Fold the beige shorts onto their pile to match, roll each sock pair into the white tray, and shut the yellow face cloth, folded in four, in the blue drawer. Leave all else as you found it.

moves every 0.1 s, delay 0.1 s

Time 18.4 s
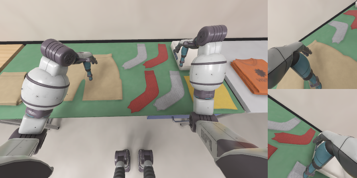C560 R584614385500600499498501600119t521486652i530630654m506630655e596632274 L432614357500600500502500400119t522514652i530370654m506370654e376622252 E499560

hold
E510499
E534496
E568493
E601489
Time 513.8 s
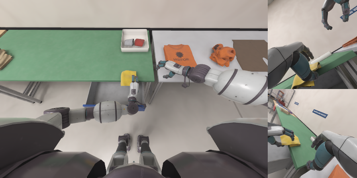C563 R555641359470591530436458564060t521518653i530598654m506599655e667568252 L504669356501553585500585447055t521480653i530406654m506404654e394632273 E500563

Lt500495500i500503500m500503500
L500501499t500499500i500501500m500502500
Lt500497500i500504500m500504500
L500501499t500498500i500501500m500501500
L500501499t501490498i500506499m500503499
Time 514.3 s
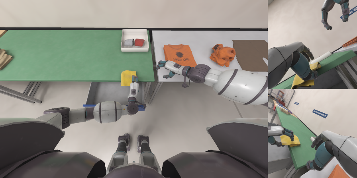C563 R555641359470591530436458564060t521518653i530598654m506599655e667568252 L504669356501553585500585447051t521478653i530407654m506407655e394632273 E500563

L500501499499500500500t500499500i500501500m500502500
L500501499t500498500i500503500m500505500
L500501500t499498501i500503501
Lm500505500
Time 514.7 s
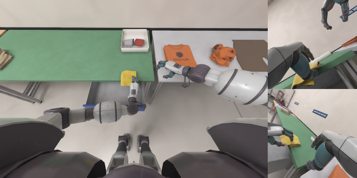C563 R555641359470591530436458564060t521518653i530598654m506599655e667568252 L504669356501554584500584446043t522474653i530410654m506410654e394632272 E500563

L500501499t500496500i500504500m500505500
L500501499499500500500t500495500i500506500m500505500
L500502499i500506500m500505500
Lt500496500i500505500m500505500
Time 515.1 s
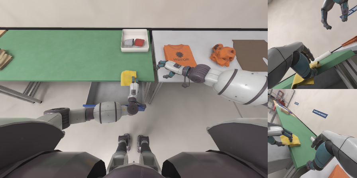C563 R555641359470591530436458564060t521518653i530598654m506599655e667568252 L504670355501554584500584446032t522469653i530416655m506417654e394633272 E500563

L500501499499500500500t500496500i500505500m500505500
Lt500496500i500506500m500505500
L500501499t500495500i500505500m500505500
L500501499499500500500t500495500i500505500m500505500
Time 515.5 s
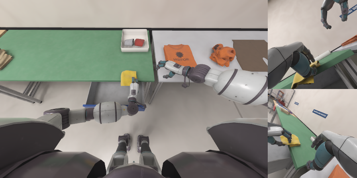C563 R555641359470591530436458564060t521518653i530598654m506599655e667568252 L504670355501555583500583445021t522464653i530423655m506423654e393633272 E500563

L500501499t500495500i500506500m500505500
L500501500499500500500t500495500i500506500m500505500
L500501500499500500500t500495500i500506500m500505500
L500500500499500500500t500495500i500506500m500505500
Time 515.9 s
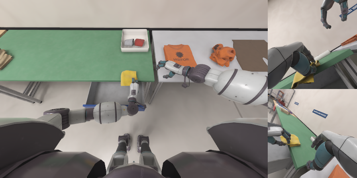C563 R555641359470591530436458564060t521518653i530598654m506599655e667568252 L504671355501556583500583444008t522458653i530430655m506429655e393633272 E500563

Lt500495500i500507500m500505500
Lt500494500i500507499m500505500
Lt500493499m500506499
Lt500490497i500509497m500503498
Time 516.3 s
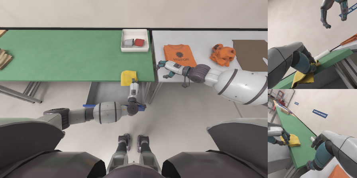C563 R555641359470591530436458564060t521518653i530598654m506599655e667568252 L504671355501557582500582443000t522455654i530435656m506435655e393633272 E500563

Lt502477491i499517493m500507496
Lt503466485i498525489m501510494
Lt504463484i498526488m501511495
Lm501511495
Li498526488
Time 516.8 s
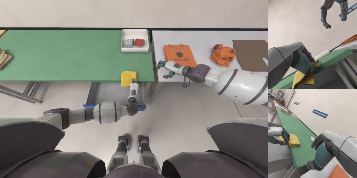C563 R555641359470591530436458564060t521518653i530598654m506599655e667568252 L504671355501557582500582443000t522453654i530436655m507438654e393633272 E500563

Lm500510494
hold
L500496502498500500500
L500490503495500500500e496495506
L500484505493500500500
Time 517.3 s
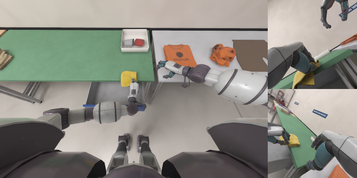C563 R555641359470591530436458564060t521518653i530598654m506599655e667568252 L504670355501559581500581441000t522453654i530436655m506438654e393632272 E500563

L500482506492500500500
L500481507491500500500
L500479509490500500500
L500479510489500500500e496490514
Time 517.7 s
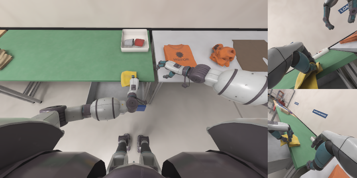C563 R555641359470591530436458564060t521518653i530598654m506599655e667568252 L504663357501568573500573432000t522453654i530437655m506438654e391630275 E500563

L500479511488500500500
L499479514488500500500
L500480515487500499500
L500479517486501498500
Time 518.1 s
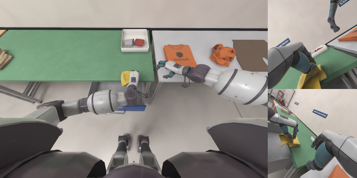C563 R555641359470591530436458564060t521518653i530598654m506599655e667568252 L503655362501579561500561421000t522453654i530437655m506438654e390626280 E500563

L500478519486501498500e499485523
L499478522486501498500e500483525
L499481524485500498500e502483525
L500483524485500497500e504483524
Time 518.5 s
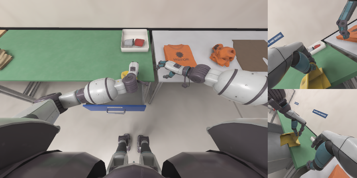C563 R555641359470591530436458564060t521518653i530598654m506599655e667568252 L504647369504590544500544410000t522453654i530437655m506438654e390620289 E500563

L500485525485501497500
L500489524485501497500
L499491525485501497500
L499494524485501497500
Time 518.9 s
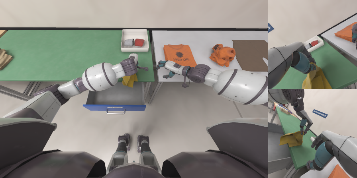C563 R555641359470591530436458564060t521518653i530598654m506599655e667568252 L504642379508597523501523403000t522453654i530437655m506439653e391614299 E500563

L499496524485502498500
L499498523486502498500e507486519
L499497523486502497500e507486518
L498498522487502497500e508488516
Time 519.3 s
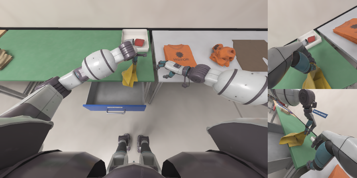C563 R555641359470591530436458564060t521518653i530598654m506599655e666568252 L504641388512599502499502400000t522453654i530437655m506439653e395608306 E500563

L498498522488502497500e509489515
L498499520489501498500
L499498518490501498500
L499499516491501498500
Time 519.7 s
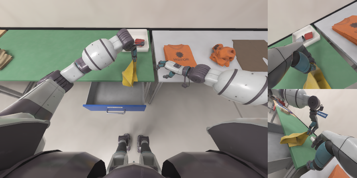C563 R555641359471591530436458564060t521518653i530598654m506599655e667568252 L503640396515598484496485401000t522453654i530438655m506439653e399604313 E500563

L498500515492501499500
L499500511494501499500
hold
hold
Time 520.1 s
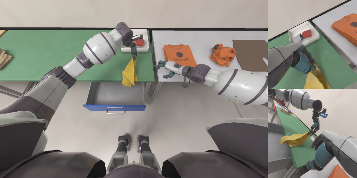C563 R555641359470591530436458564060t521518653i530598654m506599655e666568252 L503640400517595474494474404000t522453654i530438655m506439653e403601317 E500563

hold
hold
hold
hold
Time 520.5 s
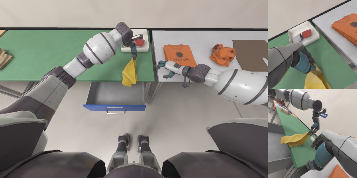C563 R555641359470591530436458564060t521518653i530598654m506599655e667568252 L503640400517595474494475403000t522453654i530438655m506439653e403601317 E500563

hold
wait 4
R498503500501501501500t500504500i500497500m500497499
R495506499501501502500t500508500i500494500m500493499
R493508498502501502500t500511500i500491500m500490500
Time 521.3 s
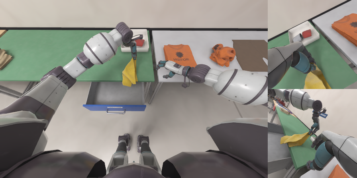C563 R555641359470590531437457565058t521519653i530598654m506598654e666569252 L503640400517595474494475403000t522453654i530438655m506439653e403601317 E500563

R492508499503501502500t500504500i500491500m500495500
R490511498503501503500t500503500i500496500m500496500
R489512499504501503500t500502500i500497500m500497500
R487513499504502503500i500499500m500499500
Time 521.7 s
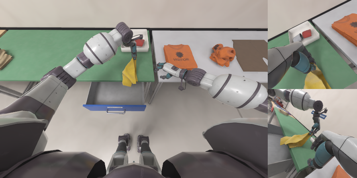C563 R551645359467588534439453564041t521527653i530588654m506590654e664577249 L503640400517595474494475403000t522453654i530438655m506439653e403601317 E500563

R485515498504502504500t501513497i500492498m500496499
R483516498504502504500t500501500i500499500m500499500
R482517499505502503500t500505499i500497500m500498500
R480518499505502503500t499495502i500503502m500500501
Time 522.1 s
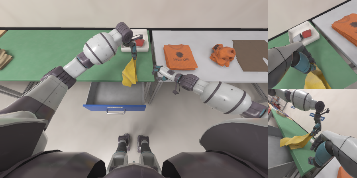C563 R545651358464584540443446563029t522535652i530583653m506586654e658592244 L503640400517595474494475403000t522453654i530438655m506439653e403601317 E500563

R479519499505502504500t500496501i500502501
R479519499504502504500
R478520499504502504500
R477519499505502504500
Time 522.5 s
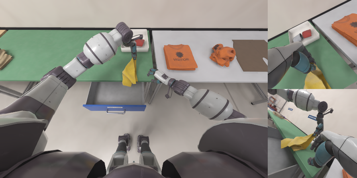C563 R537658358461580546448440560035t521530653i530586655m506586655e648609237 L503640400517595474494475403000t522453654i530438655m506439653e403601317 E500563

R477520500505502503500
R477520501503501502500
R477521502502501502500
R476521505
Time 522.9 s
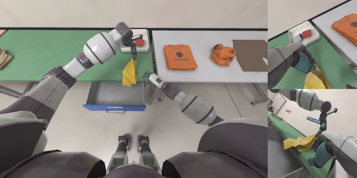C563 R527666359458575551452434558036t521530653i530586655m506586655e636623233 L503640400517595474494475403000t522453654i530438655m506439653e403601317 E500563

R475521506
R476514508
R477510507
R479506507
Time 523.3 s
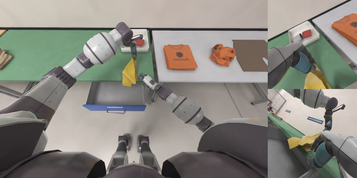C563 R517675361457574552453433557036t521530653i530586655m506586655e625632234 L503640400517595474494475403000t522453654i530438655m506439653e403601317 E500563

R482504506
R487504503
R493504502
R497504501
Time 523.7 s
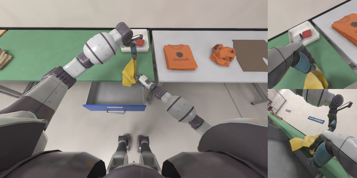C563 R509677363457574552453433557036t521530653i530586655m506586655e619636237 L503640400517595474494475403000t522453654i530438655m506439653e403601317 E500563

R500503501
hold
hold
R500502500
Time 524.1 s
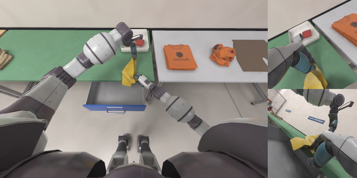C563 R508678364457574552453433557036t521530653i530587655m506586655e618636237 L503640400517595474494475403000t522453654i530438655m506439653e403601317 E500563

hold
Rt500502500i500497500m500498500
Rt500504499i500497499m500499499
R501501500t501509498i500493498m500497499
R501501499t500502500i500496500m500497500
R502500499t500502500i500497500m500499500
R502500498t501511498i500490498m500496499
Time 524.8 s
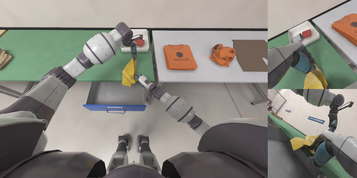C563 R509677364457574552453432557028t522536652i530584654m506585654e618636237 L503640400517595474494475403000t522453654i530438655m506439653e403601317 E500563

R502500498t501517496i500487497m500493498
R502499498t499496501i501500500m500499500
Ri500503501m500498501
R501500499m500497501
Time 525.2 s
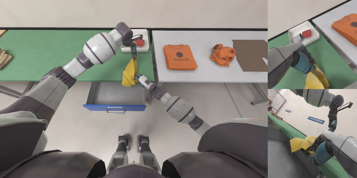C563 R509677363457574552453433557016t523544651i530579654m506581653e618636236 L503640400517595474494475403000t522453654i530438655m506439653e403601317 E500563

R501499499
R502499499m500495500
R502498498m500494500
Rm500494500
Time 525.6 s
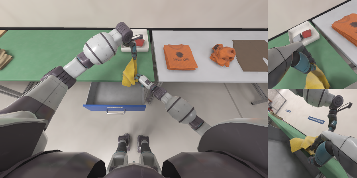C563 R510676362457574552453433557026t521534653i530583655m506579655e619636235 L503640400517595474494475403000t522453654i530438655m506439653e403601317 E500563

R501499498m500493499
R501499498m500493499
R501499498m500493499
R501498499t500501500i500498500m500498499
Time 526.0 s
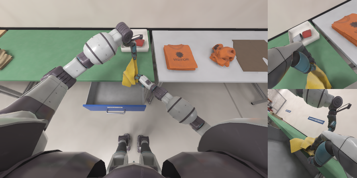C563 R510675362457574552453433557024t521534653i530583655m505574655e620635235 L503640400517595474494475403000t522453654i530438655m506439653e403601317 E500563

R501498499t501510498i500493498m501496497
R501498500t500501500i500498500m500496499
Rt500502500i500497500m500495500
Rt500501501i500498501
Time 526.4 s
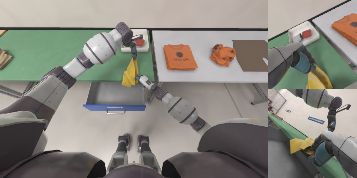C563 R511675361457574552453433557014t522539652i530578654m506570654e620635234 L503640400517595474494475403000t522453654i530438655m506439653e403601317 E500563

Ri500496500m500495500
Rt500504500i500495500m500494500
Rt500505500i500495500m500494499
Ri500495500m500498499
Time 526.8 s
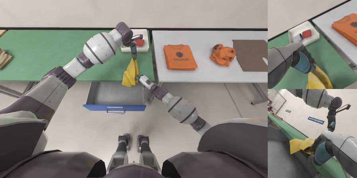C563 R511674361457574552453433557010t522540653i530575655m505566656e621635235 L503640400517595474494475403000t522453654i530438655m506439653e403601317 E500563

Rt500504500i500495500
Rt500504500i500495500
Rt500505500i500494500
R500501500t500505500i500494500
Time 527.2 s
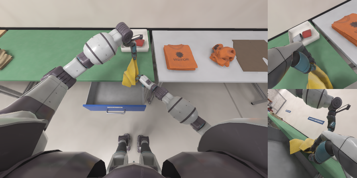C563 R511674361457574552453433557002t522545653i530569655m505566655e621635234 L503640400517595474494475403000t522453654i530438655m506439653e403601317 E500563

Rt500507500i500493499
Rt500509497i500492497m501495498
Rt502523492i499483494m501490496
Rt503535485i499475489m501485493
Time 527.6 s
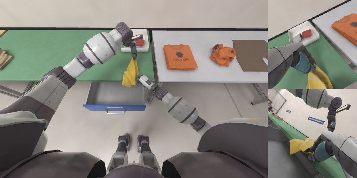C563 R511674361457574552453433557000t522546655i530566656m505566655e621635234 L503640400517595474494475403000t522453654i530438655m506439653e403601317 E500563

Rt504537483i498473488m501485493
hold
hold
hold
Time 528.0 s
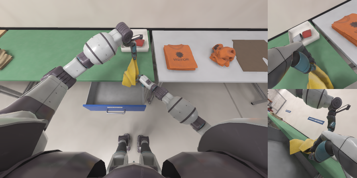C563 R511674361457574552453433557000t522547654i531564655m504564655e621635234 L503640400517595474494475403000t522453654i530438655m506439653e403601317 E500563

Ri497475488
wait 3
R500497500 L500498502
R501493499499499500500 L500496504499500499500
R501489499 L501494505498500498500
R501487499500498500500 L501494505498500497500
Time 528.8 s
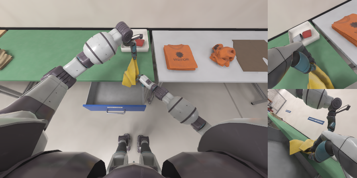C563 R511672361457574552453433557000t522547654i530565655m504563655e622634235 L503639401517595474494474404000t522453654i530438655m506439653e403601318 E500563

R500485498500498500500 L501494505498500497500
R501483499500498500500 L500493506498500497500
R501483499 L501492506498501497500
R500482500499498500500 L501492506498501497500
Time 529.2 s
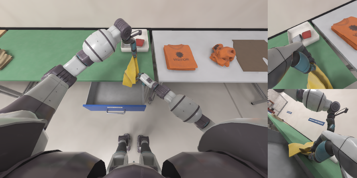C563 R511666360456574551451433556000t522547654i530565655m504563655e626631237 L503636403521593471493472404000t522453654i530438655m506439653e404600319 E500563

R500482500499498499500 L501492507497501496500
R500479501499498499500e515486515 L500491508497501496500
R499480500499498499500e514486515 L500491508497501496500
R500479500499498499500 L501491508498500496500
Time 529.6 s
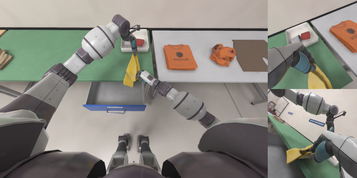C563 R511659360456575549449434556000t522547654i530565655m504563655e630627241 L504632406525591467490468406000t522453654i530438655m506439653e406598320 E500563

R499479500499497500500 L501490508498500496500
R499478500499497500500 L501491508497501496500
R499477501499498499500 L501490509497501496500
R498477501499498499500 L501489509497501496500
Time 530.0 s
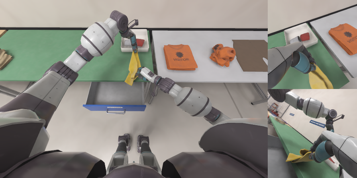C563 R511650360455576546447435555000t522547654i530565655m504563655e636621247 L504628409530588463487466407000t522453654i530438655m506439653e407597322 E500563

R498477500499497499500 L501489508497501496500
R498476500499497499500 L501489508497501496500
R499477501499498499500 L500489507497501496500
R498477501499498499500 L500488507498501496500
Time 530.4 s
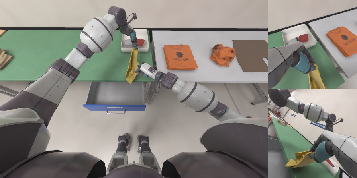C563 R510640360455578544444437554000t522549653i530564655m506555651e640614254 L505624412534584459483462409000t522453654i530438655m506439653e410595324 E500563

R498477501498498499500 L500488506498501496500
R497476500499498499500 L500488506498501496500e502492505
R498477500499498499500 L500488505497501496500
R498476500499498500500 L499488505498501496500
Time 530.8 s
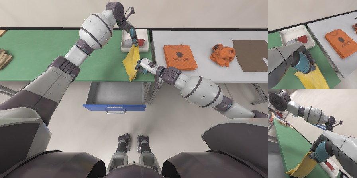C563 R509630361455579542442439553000t522549653i530564655m506555651e643609260 L505619415538581455480460410000t521453654i530438655m506439653e411593326 E500563

R498477500499498500500 L499488504498501496500
R497478500499498499500 L499488504498501496500
R497478501499498499500 L499488504498501496500
R497479501 L500488504498501497500
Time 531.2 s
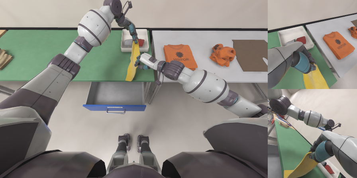C563 R508621361455580540440440553000t522550653i530564655m506555651e645603266 L505613416542577452476459412000t521453654i530438655m506439653e412591328 E500563

R498480501499499499500 L499489503498501497500
R498481500499498499500 L500489502498501497500
R498481500 L500490502498501497500
R497483500 L500490503499501497500
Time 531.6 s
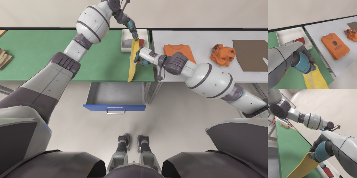C563 R507612361455581538438441552000t522550653i530564655m506555651e646598271 L505609418545574450473458414000t521453654i530438655m506439653e413589329 E500563

R497484500500499500500 L500490502499501497500
R497485500499498499500 L500491502499501498500
R498486500 L500492501499500498500
R498488501 L500493501499500498500
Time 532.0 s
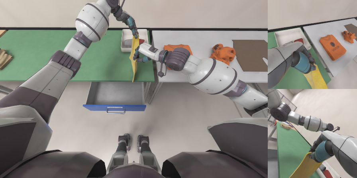C563 R506606361455582536437442551000t521550653i530564655m506555651e647595275 L505604418547571448470457415000t521453654i530438655m506439653e414588330 E500563

R499494500
hold
hold
hold
